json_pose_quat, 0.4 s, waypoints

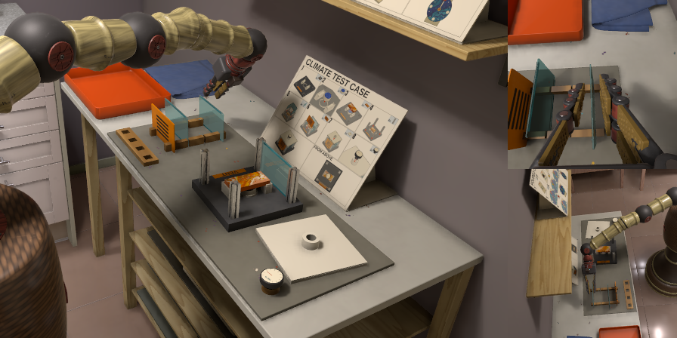R 777 569 147, -5 68 -73, 100 6 -1, 23. Camera 86 -856 836, 44 73 -52, 88 -48 7
{"arm": {"position": [0.777, 0.569, 0.147], "rotation": [0.269, -0.639, -0.677, -0.246], "gripper": 0.023}}

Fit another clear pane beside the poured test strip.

{"arm": {"position": [0.777, 0.569, 0.144], "rotation": [0.268, -0.638, -0.678, -0.248]}}
